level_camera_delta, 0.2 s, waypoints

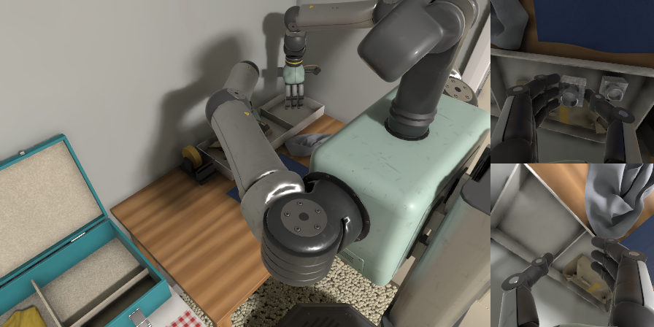R 153 747 1123, 1 100 -1, 7 -1 -100, 59, tips 0 -39 145, 23 38 146, 0 38 146, -23 38 146. L -3 814 963, 12 98 15, -69 19 -70, 36, tips 0 26 144, 23 -27 146, 0 -27 146, -23 -26 146. Base. Camera 886, -2 69 72, 100 3 0

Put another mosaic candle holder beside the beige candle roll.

R500500500500500500499t500500500i500500500m500500500r500500500 L501512501500500500485t500488496i500505498m500507498r500505498 B500500500
